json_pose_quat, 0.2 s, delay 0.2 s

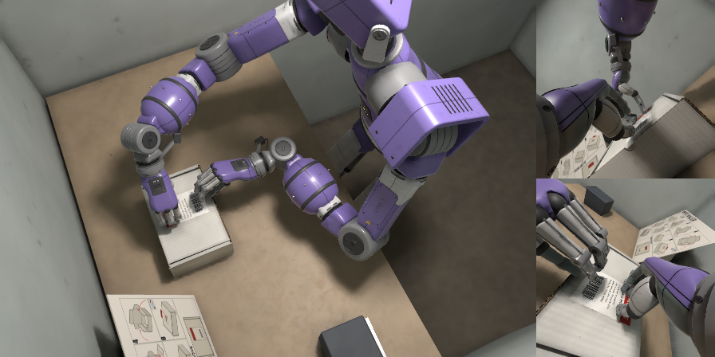R 567 -11 895, 0 -1 -100, 8 100 -1, 25, tips 15 27 124, 21 67 126, 5 66 125, -13 67 121. L 476 -13 914, 76 13 -63, -65 12 -75, 24, tips 15 -27 124, 21 -66 126, 4 -66 125, -13 -67 122. Base. Camera 548 551 2092, -18 -41 -90, -91 41 0
{"right": {"position": [0.567, -0.011, 0.895], "rotation": [0.002, 0.039, 0.999, -0.003], "gripper": 0.025, "thumb": [0.015, 0.027, 0.124], "index": [0.021, 0.067, 0.126], "middle": [0.005, 0.066, 0.125], "ring": [-0.013, 0.067, 0.121]}, "left": {"position": [0.476, -0.013, 0.914], "rotation": [0.356, -0.621, 0.657, -0.237], "gripper": 0.024, "thumb": [0.015, -0.027, 0.124], "index": [0.021, -0.066, 0.126], "middle": [0.004, -0.066, 0.125], "ring": [-0.013, -0.067, 0.122]}, "base": [0.000, 0.000, 0.000]}

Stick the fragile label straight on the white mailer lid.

{"right": {"position": [0.566, -0.014, 0.889], "rotation": [0.000, 0.039, 0.999, -0.009], "gripper": 0.026, "index": [0.021, 0.067, 0.125], "middle": [0.004, 0.069, 0.126]}, "left": {"position": [0.473, -0.014, 0.914], "ring": [-0.012, -0.067, 0.122]}}
